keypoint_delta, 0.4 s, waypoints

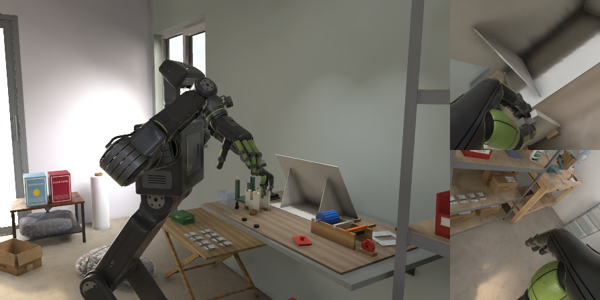R 35 185 988, 0 100 0, 84 0 -54, 96, tips 15 -12 123, 21 106 124, 4 106 125, -13 107 122, -28 104 102. L 206 475 1849, 0 100 -1, -85 0 -53, 4, tips 15 -36 124, 23 -55 126, 7 -55 125, -10 -40 62, -21 -39 56. Base. Camera 571, 0 14 99, 100 0 0

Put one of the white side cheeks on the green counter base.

R500500500t500500500i500500500r500500500 L500490499503500503495500499t503473488i497516493m499513493r500500496l500500497 B500500500
